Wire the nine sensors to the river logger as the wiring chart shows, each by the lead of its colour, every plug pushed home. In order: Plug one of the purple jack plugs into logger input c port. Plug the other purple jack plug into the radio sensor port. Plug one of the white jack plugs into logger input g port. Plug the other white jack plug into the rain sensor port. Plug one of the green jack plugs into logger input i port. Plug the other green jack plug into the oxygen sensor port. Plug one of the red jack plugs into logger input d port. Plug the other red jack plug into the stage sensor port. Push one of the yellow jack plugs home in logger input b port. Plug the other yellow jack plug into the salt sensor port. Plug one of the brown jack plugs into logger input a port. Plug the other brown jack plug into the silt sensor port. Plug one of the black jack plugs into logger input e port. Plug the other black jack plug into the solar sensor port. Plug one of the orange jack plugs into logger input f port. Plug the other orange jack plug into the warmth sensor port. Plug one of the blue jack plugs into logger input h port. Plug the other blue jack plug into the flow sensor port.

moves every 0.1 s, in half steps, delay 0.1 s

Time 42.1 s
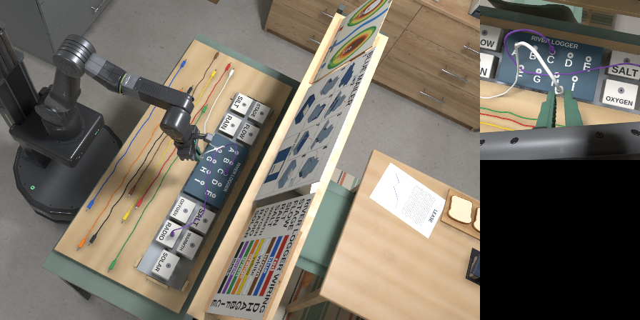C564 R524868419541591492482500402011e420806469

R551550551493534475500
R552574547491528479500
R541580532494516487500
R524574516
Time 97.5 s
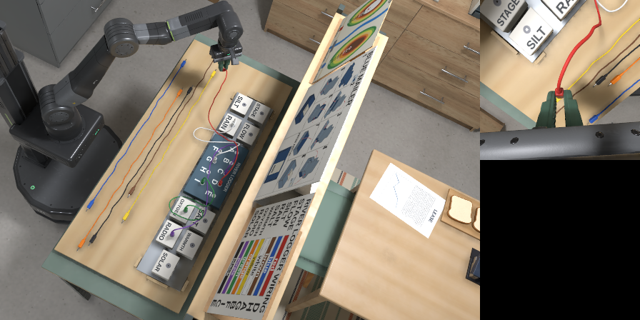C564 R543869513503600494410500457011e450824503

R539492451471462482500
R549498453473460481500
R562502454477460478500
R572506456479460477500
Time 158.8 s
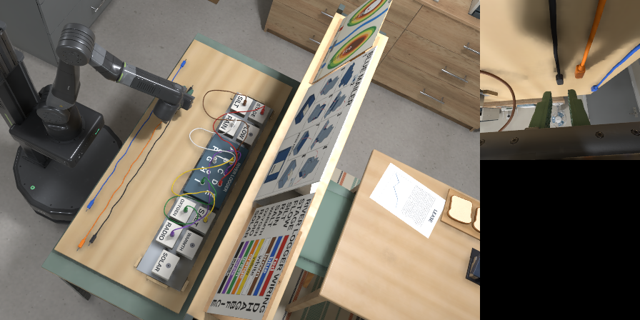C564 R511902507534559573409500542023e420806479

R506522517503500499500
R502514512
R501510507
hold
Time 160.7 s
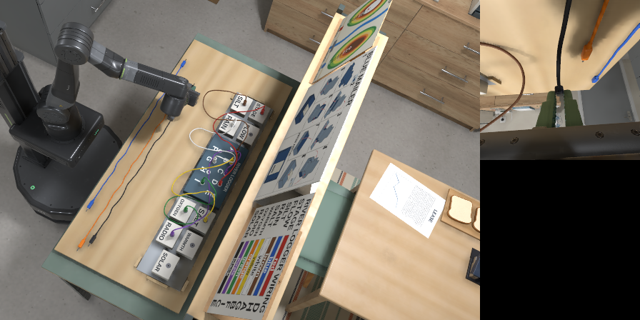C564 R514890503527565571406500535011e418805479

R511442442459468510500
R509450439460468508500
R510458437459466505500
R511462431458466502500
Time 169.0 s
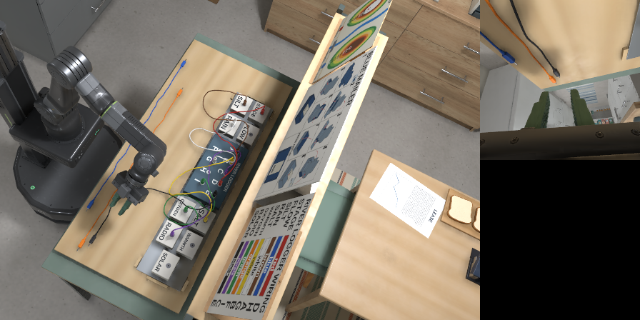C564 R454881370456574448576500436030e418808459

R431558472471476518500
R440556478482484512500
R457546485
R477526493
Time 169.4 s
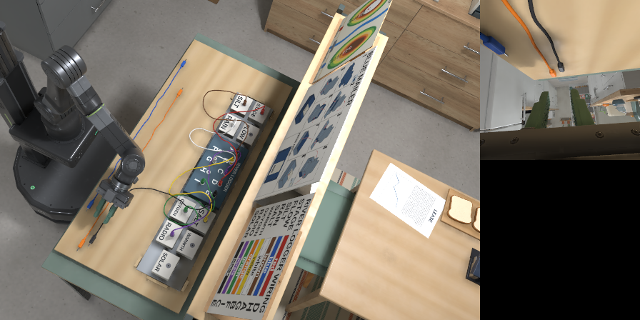C564 R441893364457558431585501448030e414807458

R494508500498500499500
hold
R499498502
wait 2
R496508490500496500496
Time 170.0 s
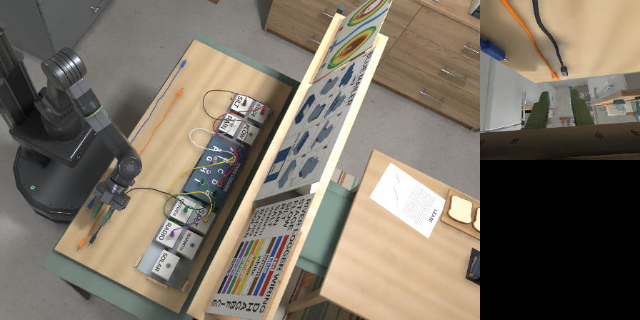C564 R440895364457557430585500448030e414807457

R491520475500490500500
R487536462500486500500
R485542457500484500500
R486536466500488500500
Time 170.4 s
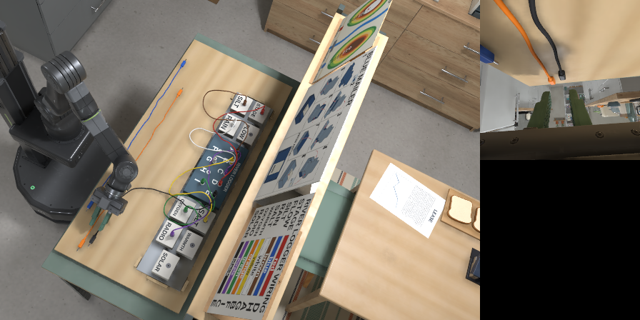C564 R438900359462557428589500453026e415808453

R489526478
R493516486
R497510492
R496504499
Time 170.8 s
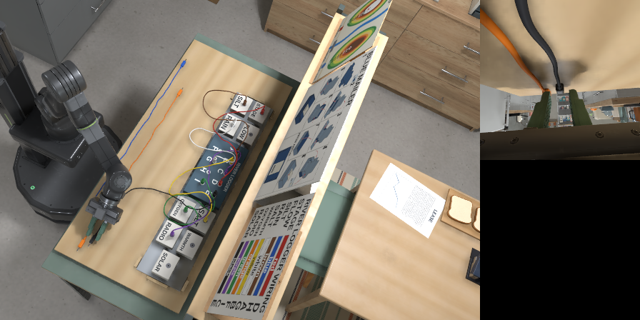C564 R436906352466558426591501458026e416810447

R497500501
hold
R499498502500500500474
hold
hold
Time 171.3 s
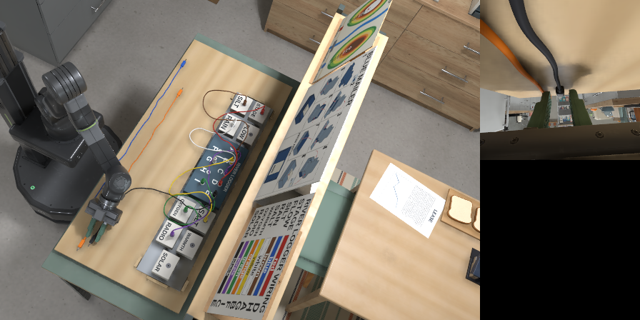C564 R435907352465558426591501458026e416810447

hold
hold
hold
hold
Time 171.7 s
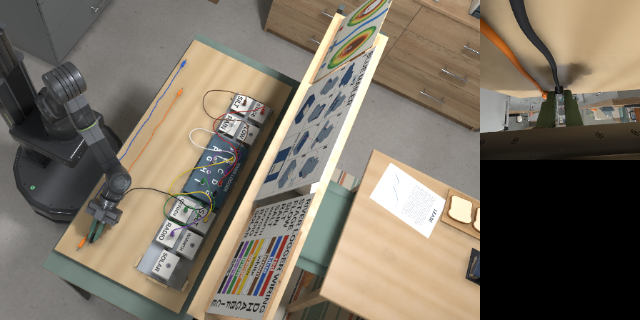C564 R435907352465558426591501458011e416810447

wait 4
R501498503
hold
R499498502
hold
R499494502
R504474500501502498500
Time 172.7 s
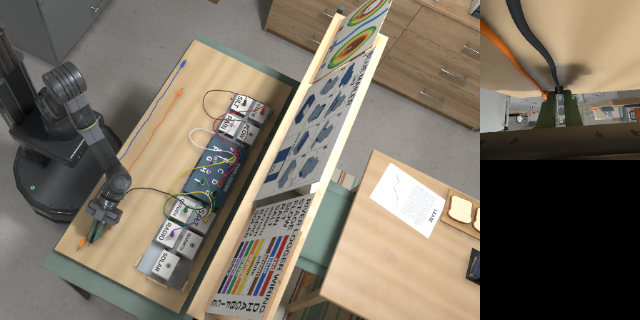C564 R436907352466558426591501458011e416810447

R510450497503504497500
R515430495514512493500
R522420494525522486500
R524430495531528482500
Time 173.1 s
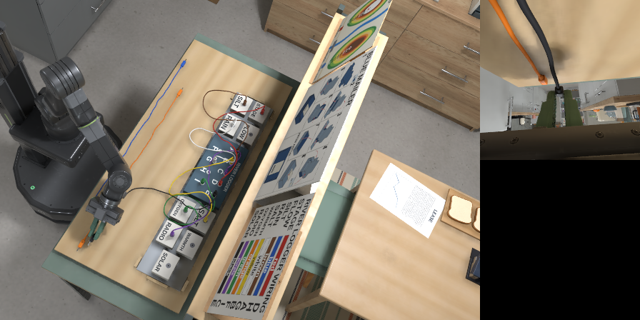C564 R438897351464562430589500454011e414808451

R523446496532530480500
R523456496531532478500
R526460495529532475500
R526462493528530473500
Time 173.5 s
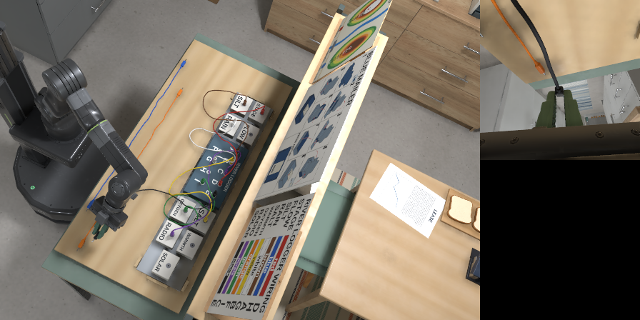C564 R443884350463581456576500435011e416810448

R529462492526530472500
R531462493525532471500
R535466493521532470500
R539470490519534469500
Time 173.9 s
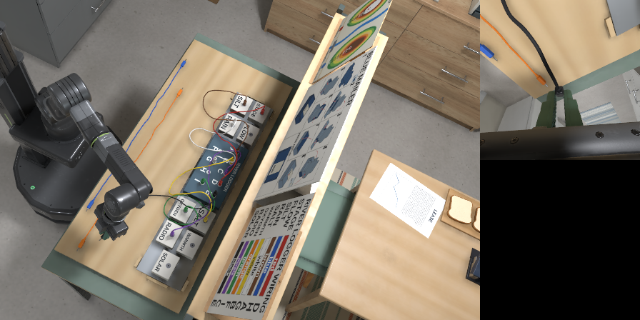C564 R450876348474595482559500419011e420815439

R542472491517534468500
R544476492515534467500
R546478493512534466500
R549482492510536465500
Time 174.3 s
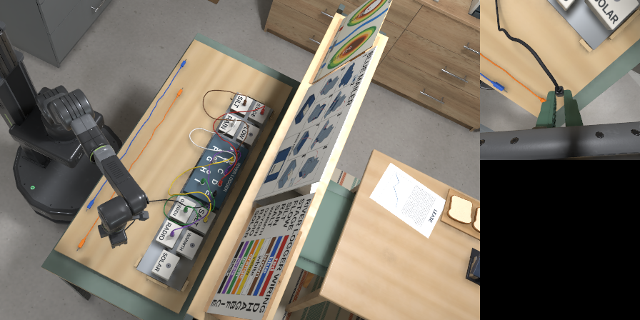C564 R460870345496600499536500407011e423821429

R552486489507536466500
R555492486505536467500
R556494484502538468500
R559498481498538467500
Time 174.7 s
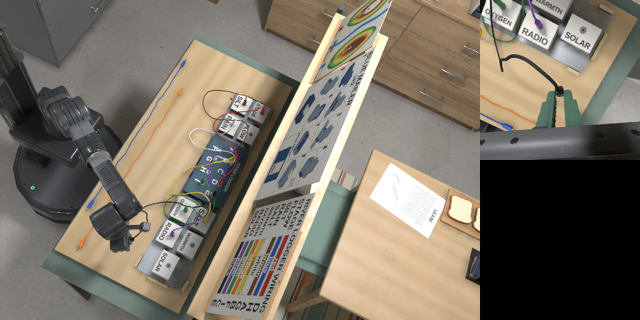C564 R471868342521598502509500400011e422823426

R563504478496540468500
R563514478495540470500
R563524478492538471500
R565548479491536475500
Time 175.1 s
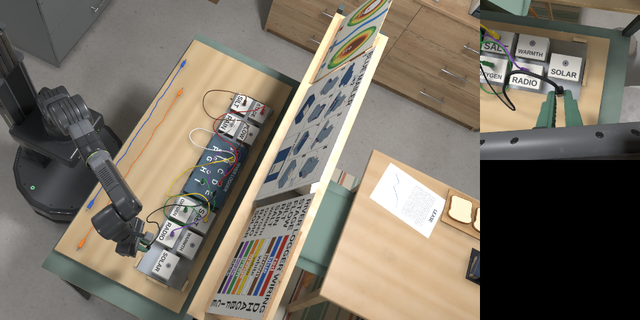C564 R485869337543590491479500402011e422822427

R564570481491530479500
R549578485494518489500
R528572490
R512552496
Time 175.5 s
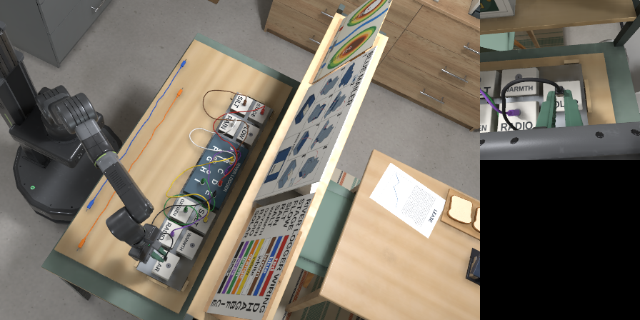C564 R498883332552582477458501409011e425823428

R504532501498500499500
R501514503
hold
hold
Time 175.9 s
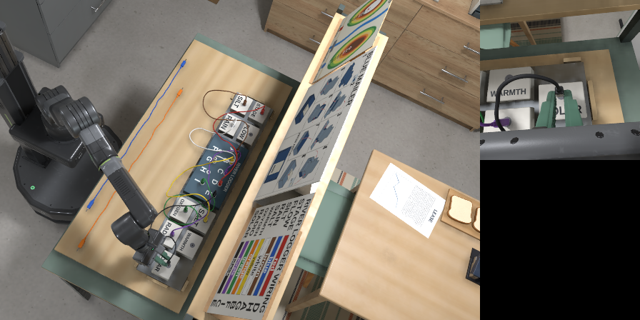C564 R500891331552582476458500409011e427825427

hold
R499502504
R499508502
R499516502
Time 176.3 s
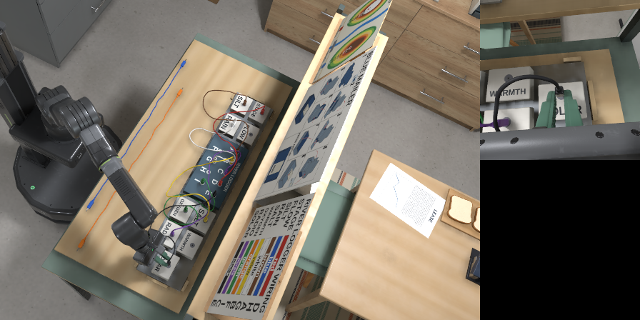C564 R500892331552582476458500409011e427825427

R497520501
R497522501
R497524503
R499530504
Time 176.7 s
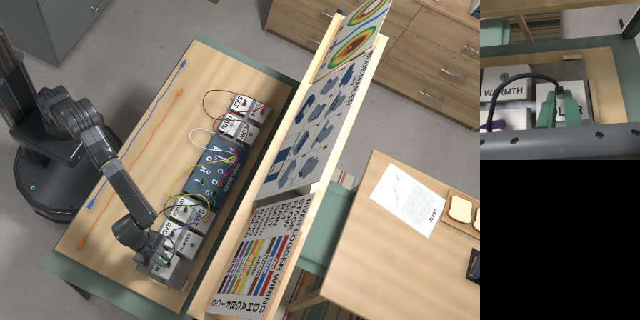C564 R500896331553581475458500409011e428826426

R499532504
hold
R499516504
R499506504
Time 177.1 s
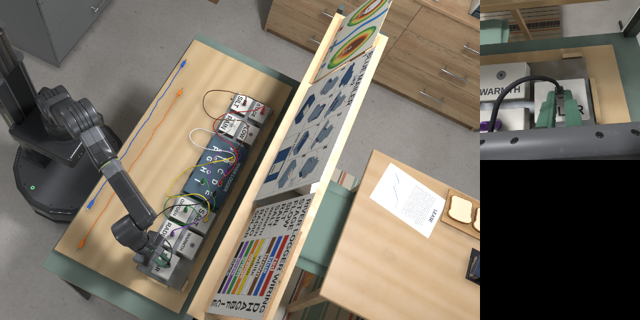C564 R500898331554580474458499409011e428826426

R499498504
R499496504
hold
hold
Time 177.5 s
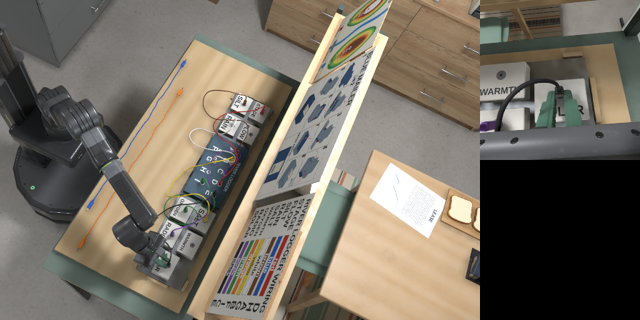C564 R501898331553581475458500409011e428826426

R497496503500500500519
hold
hold
hold
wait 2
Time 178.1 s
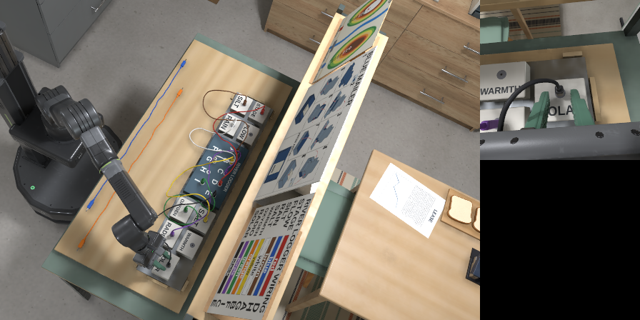C564 R500898331553581475458500409030e428826426

R496492505
R485474511
R471450518
R460428536501502503500
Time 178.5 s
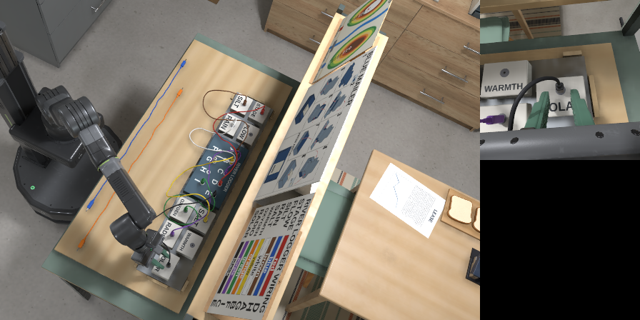C564 R498894332552582476458500409030e427825427

R458420556503504503500
R473428582504510506500
R490446604506518511500
R499460614508524516500
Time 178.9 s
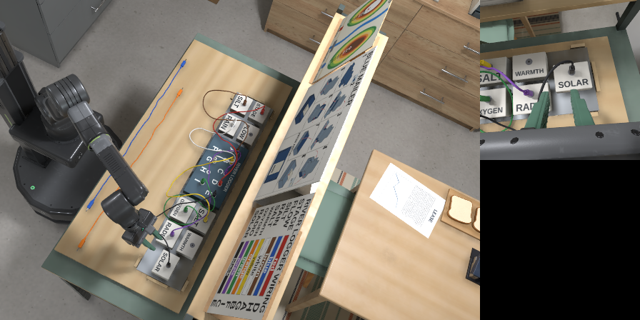C564 R491879346548584475452501412030e419814439

R500470617511530520500
R501480619517536522500
R503486620519540523500
R503492620521540522500
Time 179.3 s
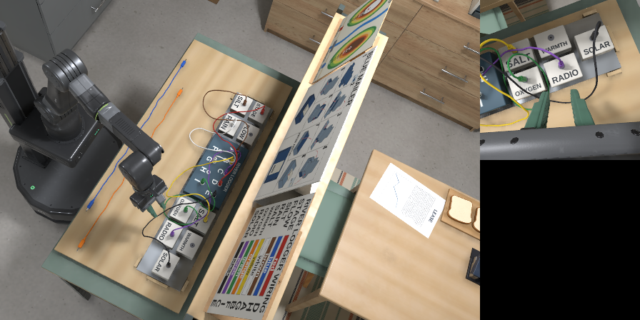C564 R491873372528592474432500427030e415807456

R503496620524538521500
R503496616527538519500
R504498614529538518500
R504502614532536517500
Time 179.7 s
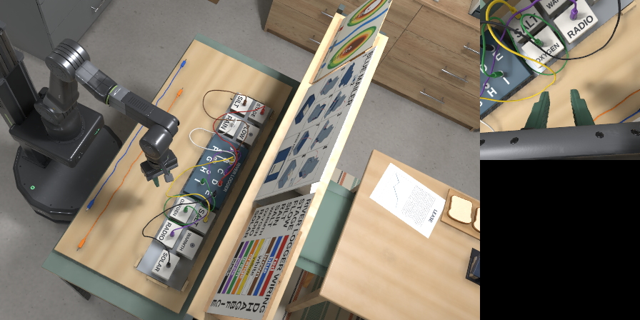C564 R492871398508599486413500450030e416806464

R503502611533534513500
R502502607536534512500
R503504605537534511500
R506508604537534509500
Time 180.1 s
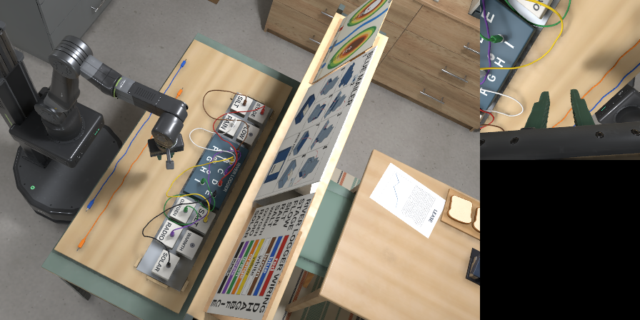C564 R493872421498599510403500475030e418806467

R504510603538534507500
R505512601540532503500
R504512597541532499500
R503514594540532497500
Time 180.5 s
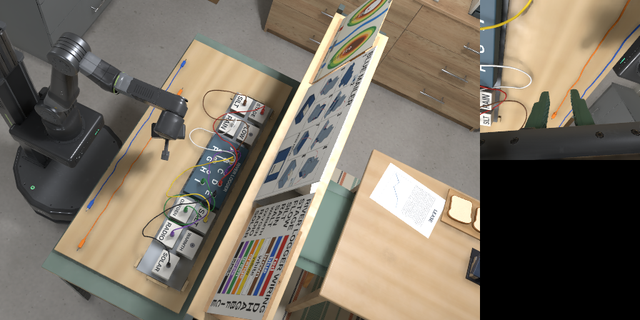C564 R495875444500593538400500500030e417805469

R504518592540532497500
R504522592541532495500
R506526593541532490500
R506532597538530487500
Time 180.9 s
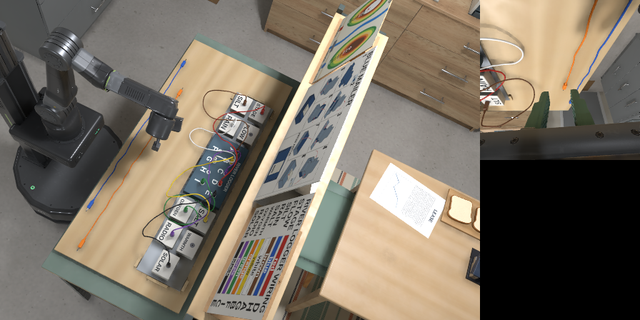C564 R495879464515577562403500524030e411803472

R504540603533526487500
R504548607528522490500
R505552601518516492500
R503544579510508496500
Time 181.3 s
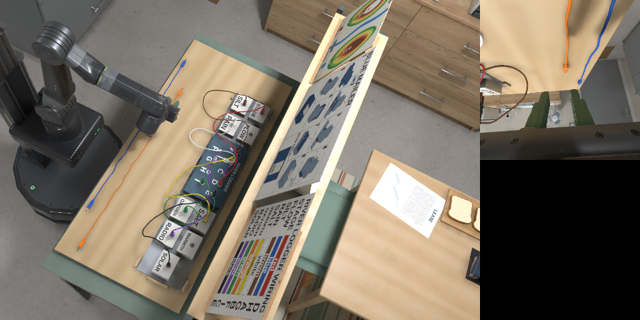C564 R497889487533560573409500541030e405802475

R502534555
R501518529
hold
R498500499
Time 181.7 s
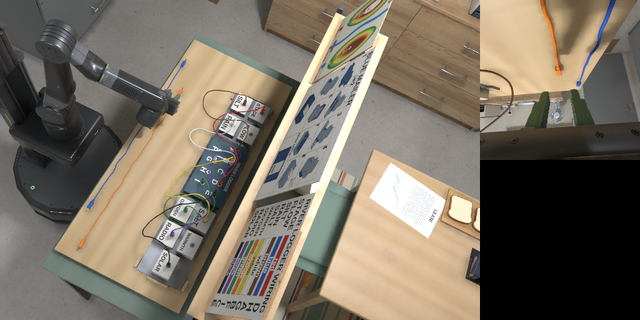C564 R497895497535558574410500543030e407802477

hold
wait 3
R499500497
hold
hold
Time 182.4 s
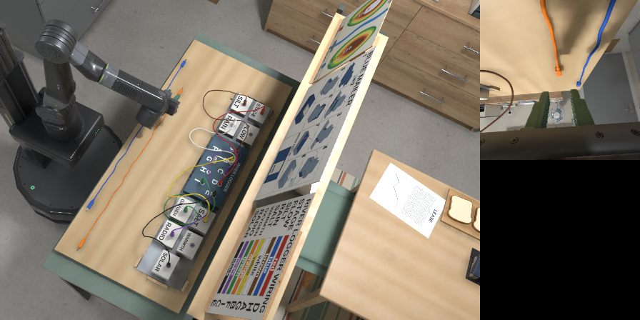C564 R497895497535557574410500543030e407802477

R501502503500500500496
R504510512
R510520523
R516532535
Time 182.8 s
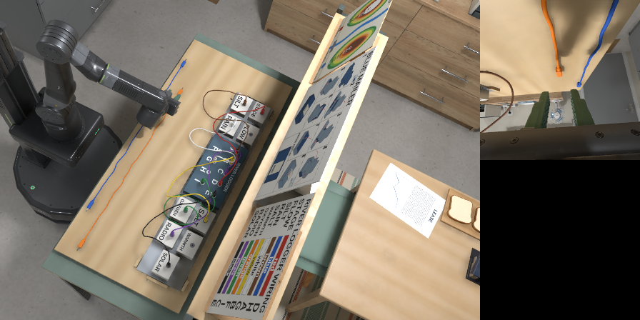C564 R498896498535557574410500543030e408802477

R518540542500502500500
R514536536
R510526523
R506518513
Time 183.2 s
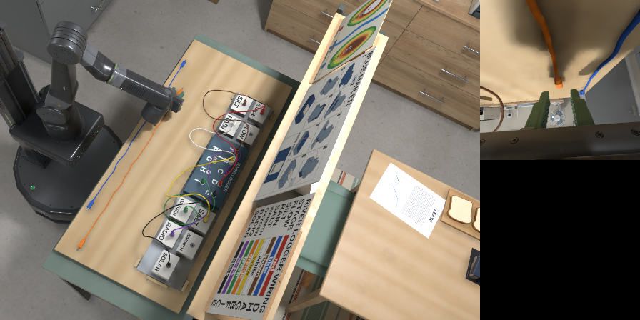C564 R501904506535558574410500543026e415804478

R503512508
hold
hold
R498498499500500500474
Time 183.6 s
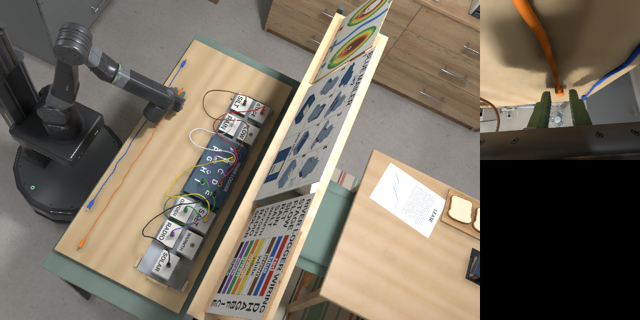C564 R503907508535558574410500543026e418805478

hold
hold
hold
hold
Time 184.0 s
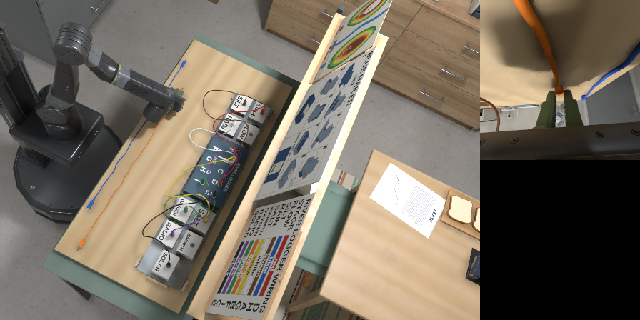C564 R503907508535558574410500543011e418805478

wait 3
R501474496
R506448490496496500500
R510426480485486505500
R512416475474478511500
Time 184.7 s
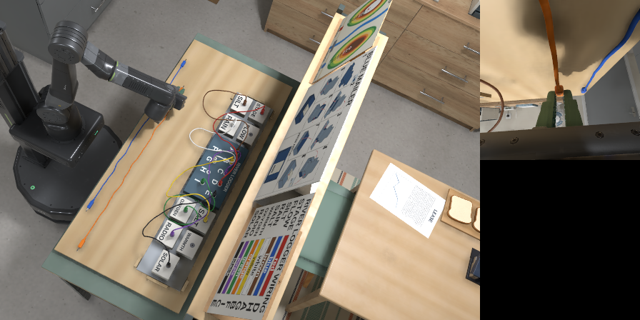C564 R504900506533560573409500541011e415804479

R513426473465474512500
R514442476461470510500
R514454476462468508500
R515458474463468507500
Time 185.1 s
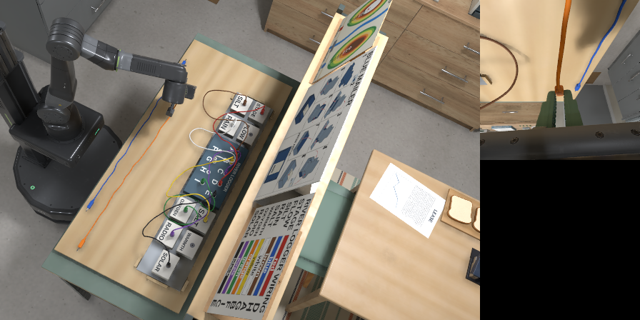C564 R507884500513580559402501521011e412803481

R516460470462470504500
R518462466461468501500
R519464463461468500500
R520468461462468498500
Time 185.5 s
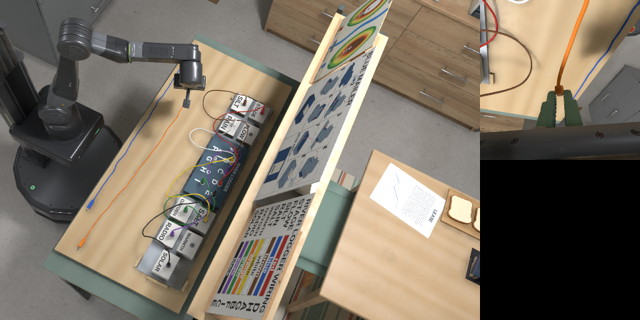C564 R511876493499594535400500496011e419805483

R522472457464466494500
R525476454464466492500
R527478450465466490500
R527482448466464488500
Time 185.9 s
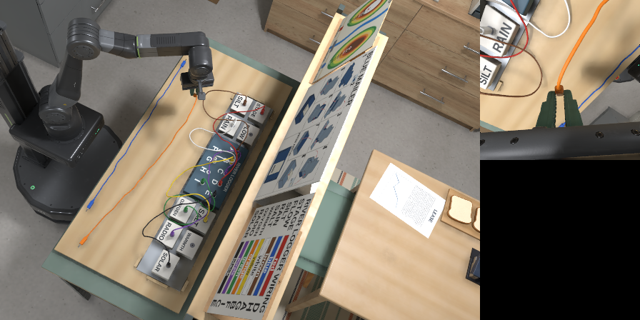C564 R517870483498600507404500471011e425807486

R528486447469464485500
R530490443470464484500
R530492441471462482500
R532496442473462481500
